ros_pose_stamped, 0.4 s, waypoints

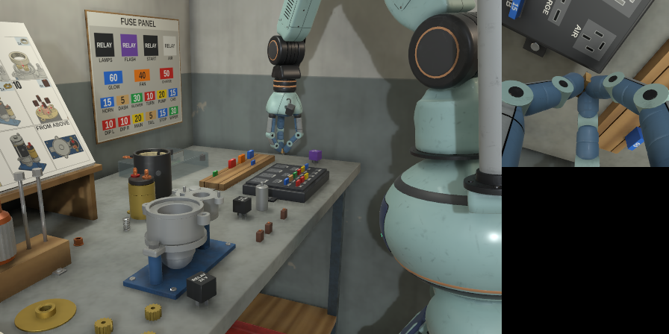R 380 -259 74, 2 -1 -100, 100 1 2, 0, tips 0 -9 145, 5 5 143, -4 5 144. Base. Camera -36 836 329, 41 -88 -26, -91 -42 0
pose: {position: {x: 0.3804, y: -0.2586, z: 0.0740}, orientation: {x: 0.704, y: 0.710, z: 0.003, w: 0.009}}
gripper: {position: 0.0000}
thumb: {thumb_x: 0.0000, thumb_y: -0.0092, thumb_z: 0.1447}
index: {index_x: 0.0053, index_y: 0.0054, index_z: 0.1435}
middle: {middle_x: -0.0042, middle_y: 0.0053, middle_z: 0.1443}
base: {forward: 0.0000, left: 0.0000, turn_left: 0.000}

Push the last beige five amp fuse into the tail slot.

pose: {position: {x: 0.3078, y: -0.2001, z: 0.0737}, orientation: {x: 0.704, y: 0.710, z: 0.002, w: 0.005}}
gripper: {position: 0.0447}
thumb: {thumb_x: 0.0000, thumb_y: 0.0227, thumb_z: 0.1197}
index: {index_x: -0.0280, index_y: -0.0163, index_z: 0.1053}
middle: {middle_x: 0.0302, middle_y: -0.0180, middle_z: 0.1036}
